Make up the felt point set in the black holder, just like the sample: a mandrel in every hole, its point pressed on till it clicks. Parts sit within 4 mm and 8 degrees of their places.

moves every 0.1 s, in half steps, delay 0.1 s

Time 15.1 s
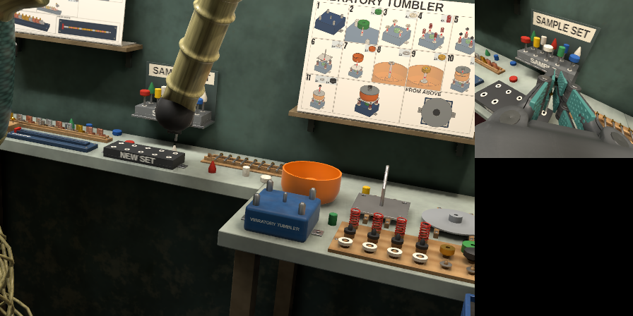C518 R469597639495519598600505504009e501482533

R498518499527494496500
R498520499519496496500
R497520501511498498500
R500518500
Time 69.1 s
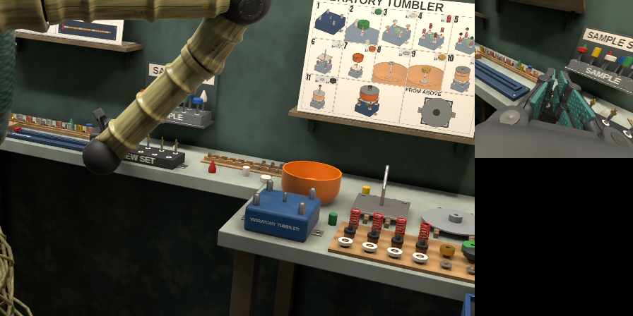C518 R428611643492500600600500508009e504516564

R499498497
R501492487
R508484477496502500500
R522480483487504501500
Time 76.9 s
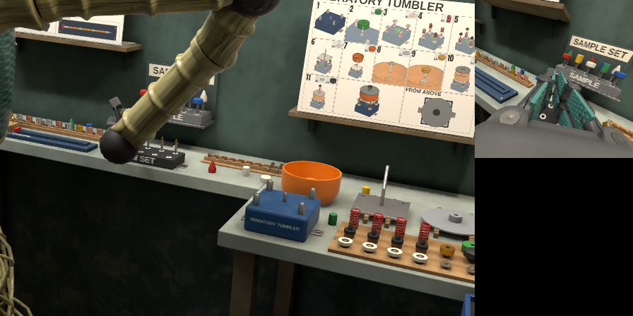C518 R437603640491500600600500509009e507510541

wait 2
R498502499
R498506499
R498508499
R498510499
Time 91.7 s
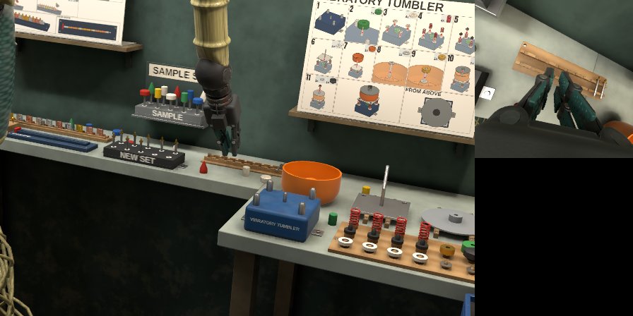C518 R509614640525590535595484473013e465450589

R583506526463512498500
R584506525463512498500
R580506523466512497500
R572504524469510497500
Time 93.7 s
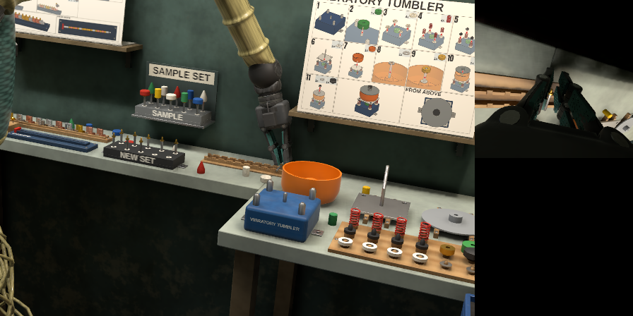C518 R540623648529595490590469469013e460473616

hold
R498498499500500500487
hold
hold
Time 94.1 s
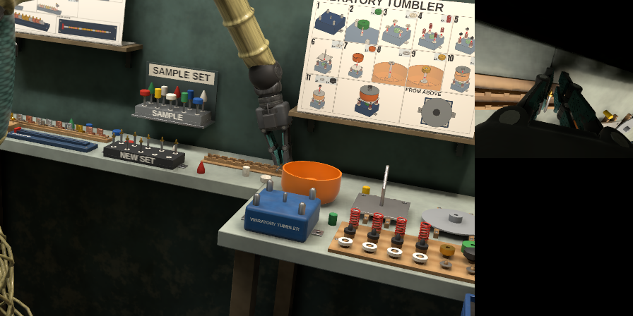C518 R540623648529595490590469469009e460473616

hold
hold
hold
R497486501
R493472503
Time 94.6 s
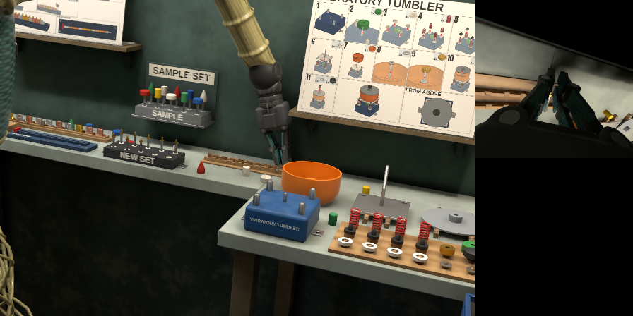C518 R539623648529595490590469469009e459472616

R481468500507498500500
R464470496516494501500
R450474492526490500500
R443476490532490501500
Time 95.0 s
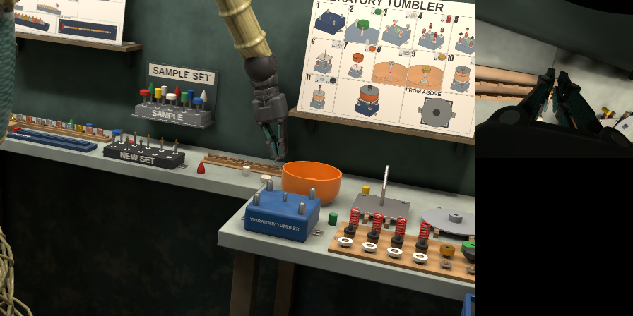C518 R534616648530595499591471470009e458462610

R436478488537488502500
R435478490538486503500
R435478490538486503500
R435476490536486504500
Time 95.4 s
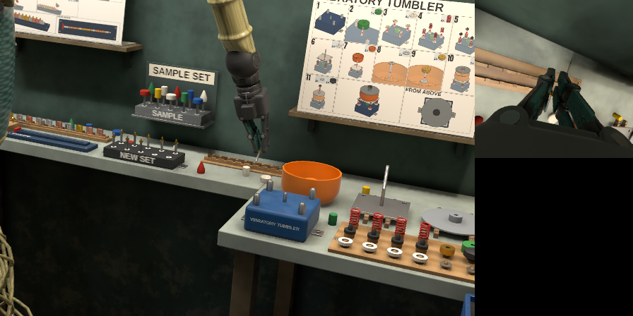C518 R521611645528592526594480472009e465451590

R435478490536486504500
R435478490538486503500
R435480490538486503500
R435482487537486502500
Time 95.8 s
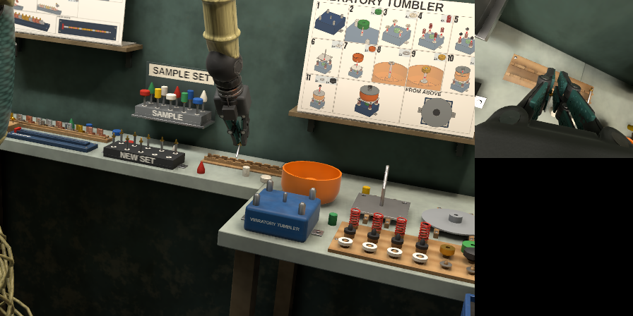C518 R507606643523582552596488477009e477450565

R434484489537486502500
R434486492539486501500e563556381
R436488488539486501500e562570383
R436492488538486503500e561584382
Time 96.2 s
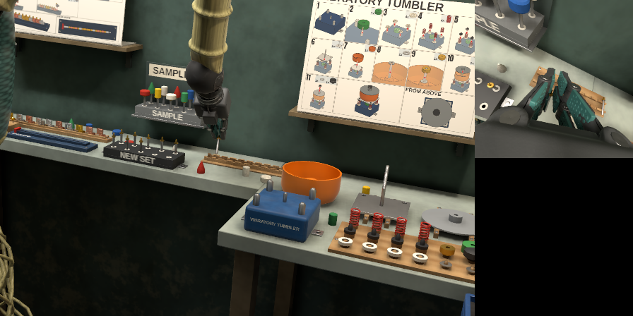C518 R493603640516566574598494484009e489459542

R435494487537486502500e556596386
R435496487537486502500e549602393
R435496487539486501500e543608406
R434496489539486501500e535610418
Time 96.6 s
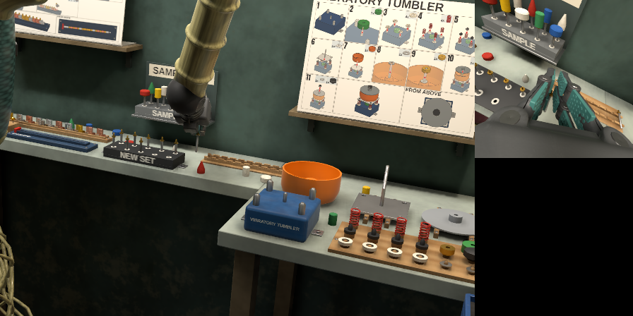C518 R479601638508544589600498492009e499479521

R435496487537486502500
R435496487537486502500
R438496486537486502500
R442498487535488501500
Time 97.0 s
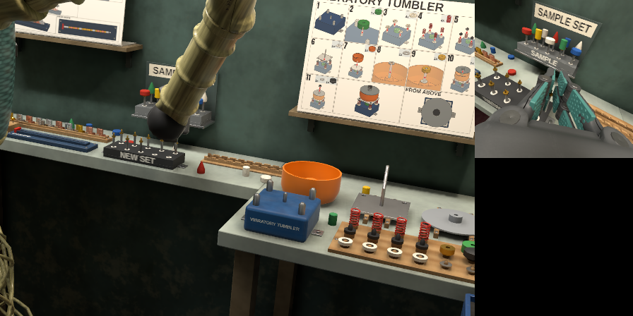C518 R465600635498519598600500502009e504499510

R454502490528490501500
R468506494519492500500
R482514498510496499500
R491516499504498500500
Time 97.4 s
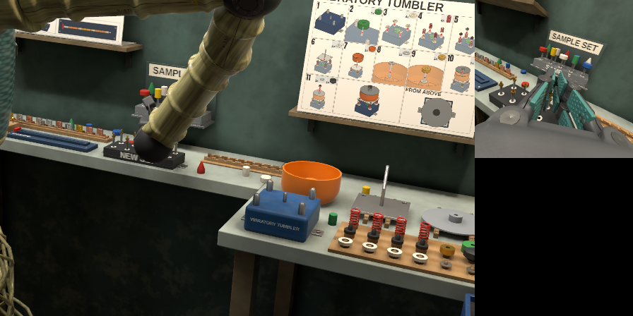C518 R457600633492501600600500508008e506510509

R496512500
hold
hold
R500500500
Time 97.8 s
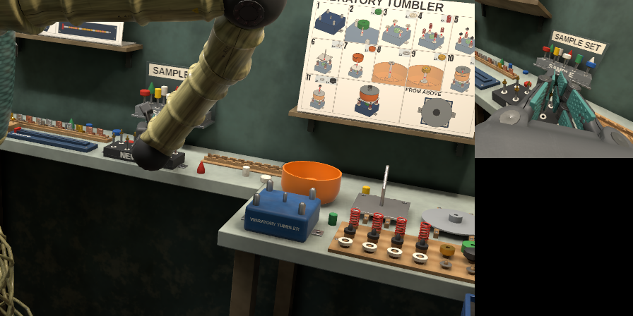C518 R456602633491500600600500509008e506512510

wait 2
R500502500
R498506499
R498510499
R500510500
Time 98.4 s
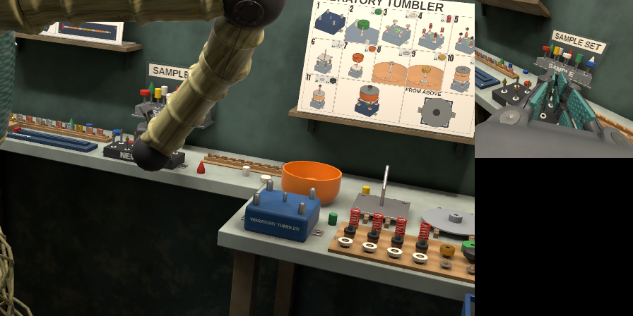C518 R456603633491500600600500509008e506513510

R500510500
R499508502
R499508502
R499510502
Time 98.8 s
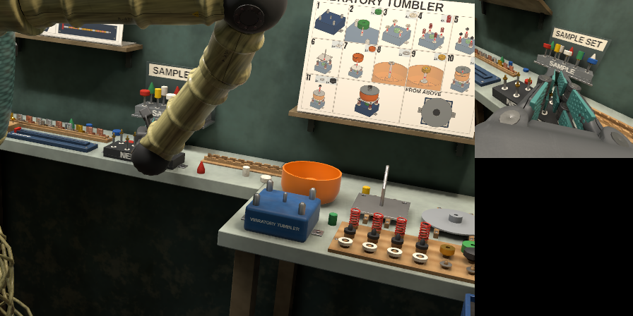C518 R456605633491500600600500509008e507514511

R498510499
R498510499
R500510500
R499510502
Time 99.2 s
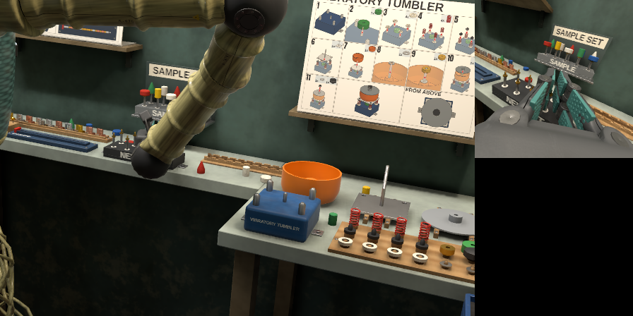C518 R456608633491500600600500509008e507516512

R499510502
R500510500
R500506500
hold
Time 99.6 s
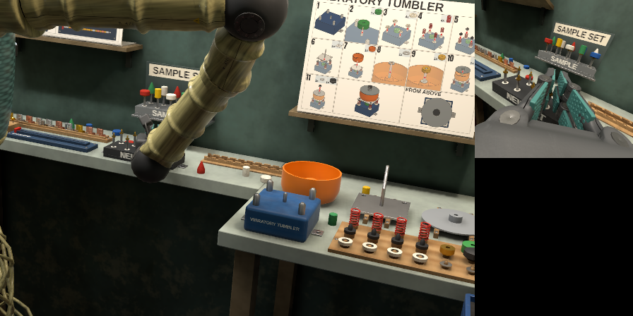C518 R456610633491500600600500509008e507518513

hold
R500500500500500500510
R500500500500500500504
R499500497
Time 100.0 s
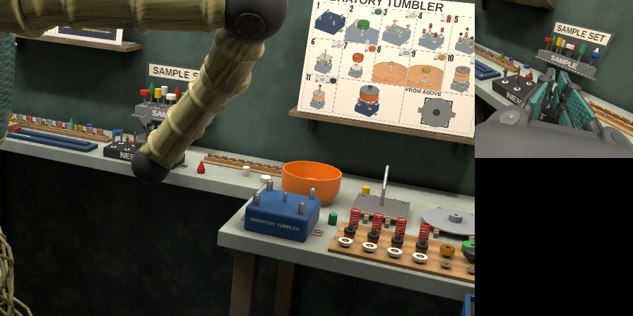C518 R456610633491500600600500509013e507518513

R501492487
R507486478497500501500
R522488481488500500500
R538494493478502500500
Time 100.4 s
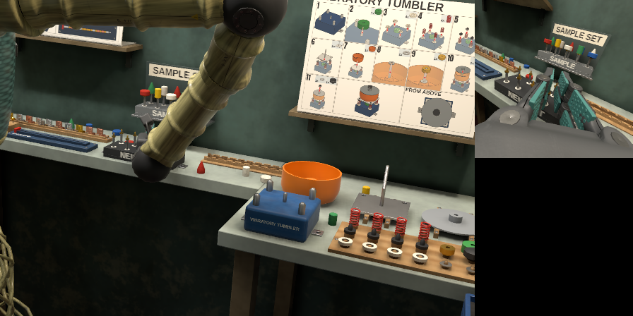C518 R459608629491504600600501509013e506513509

R551496502468502501500e486418496
R559496504463500503500
R562496504461500501500
R562498504461500501500
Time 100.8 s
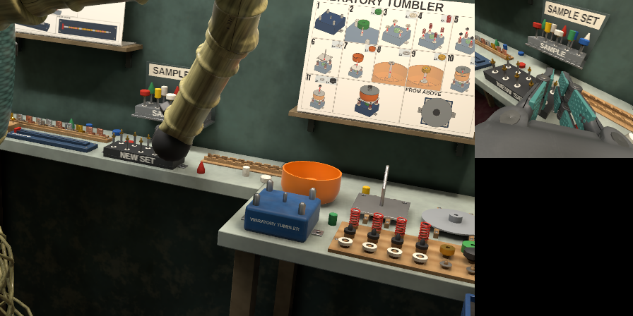C518 R471607629492528596600504507013e502493510

R562498504460502503500
R563496505460502503500
R563496505461502501500
R562498506462504500500
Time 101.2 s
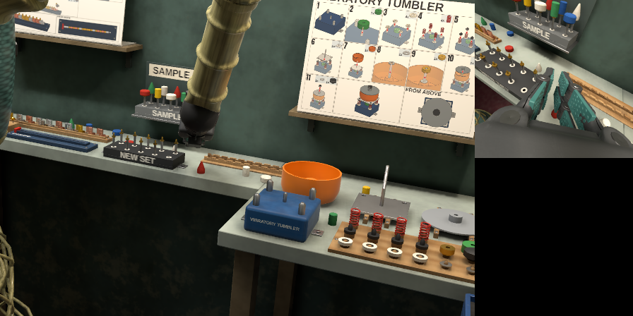C518 R485607630492554584600507505013e497475516

R564500507462506497500
R564502512463508495500
R561504515464512494500
R560506517465514492500
